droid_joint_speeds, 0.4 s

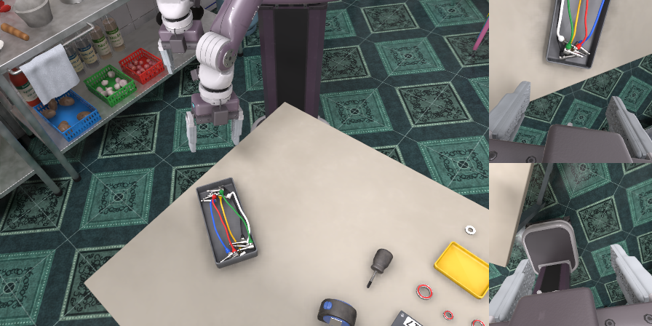R joints 5 9 41 102 0 27 -5, 386 -221 219, 0 0 -100, 0 -100 0, 94. L joints -31 65 13 45 1 42 59, 581 -127 163, 21 -14 -97, 46 -86 22, 94. Torso joints 813. Camera 1136 94 832, -59 -17 -79, -15 98 -9

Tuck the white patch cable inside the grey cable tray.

[-0.07, 0.18, 0.00, -0.19, 0.16, -0.11, -0.20, 0.12, 0.35, -0.59, 0.36, 0.65, 0.10, -0.21, -0.60, 0.00, 0.000]
